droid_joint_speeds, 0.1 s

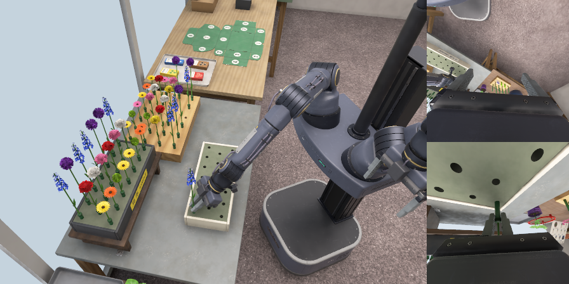R joints -37 85 -35 64 -25 11 58, 701 17 845, 66 -2 -76, 2 100 -1, 14. L joints -26 -22 -25 100 -29 89 -1, 301 371 1234, 19 0 -98, 0 100 0, 110. Torso joints 576. Base. Camera 865 609 1914, -25 -61 -75, -93 37 1

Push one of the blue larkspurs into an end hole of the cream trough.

[0.03, 0.18, -0.06, -0.10, 0.04, -0.07, 0.07, 0.88, 0.00, 0.00, 0.00, 0.00, 0.00, 0.00, 0.00, 0.00, 0.000, 0.000, 0.000, 0.00]
